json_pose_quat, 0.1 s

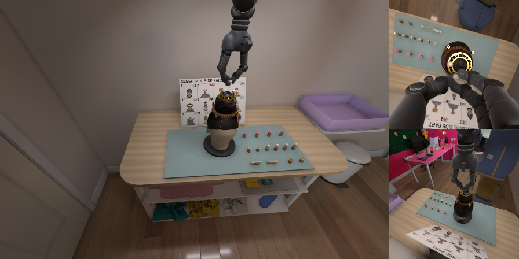R 783 -9 388, -5 2 -100, -43 90 4, 0, tips 0 -11 176, 15 16 178, -15 2 175. Base. Camera 139 14 657, 73 15 -66, 20 -98 0
{"arm": {"position": [0.783, -0.009, 0.388], "rotation": [0.020, 0.220, -0.975, -0.017], "gripper": 0.000, "thumb": [0.000, -0.011, 0.176], "index": [0.015, 0.016, 0.178], "middle": [-0.015, 0.002, 0.175]}, "base": [0.000, 0.000, 0.000]}

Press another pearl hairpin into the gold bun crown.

{"arm": {"position": [0.787, -0.009, 0.384], "rotation": [0.024, 0.221, -0.975, -0.025], "thumb": [0.000, 0.001, 0.170], "index": [0.015, -0.001, 0.171], "middle": [-0.015, -0.001, 0.174]}}
